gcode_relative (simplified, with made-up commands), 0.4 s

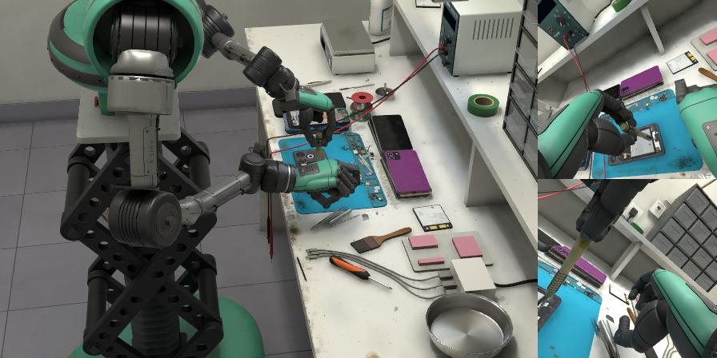R 398 -94 815, 62 1 -79, 79 2 62, 16, tips 17 25 106, 17 68 107, 6 44 74, -10 41 66, -21 39 60. L 353 10 890, 6 -3 -100, -96 -27 -5, 5, tips 15 -38 124, 24 -58 125, 6 -58 125, -10 -43 56, -22 -42 51. Base. Camera 75 -1509 1888, 9 81 -58, 99 -12 -1

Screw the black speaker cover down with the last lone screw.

T2 G91 G1 X0.1 Y0.0 Z-1.4 A0.0 B0.0 C0.0 S0.0
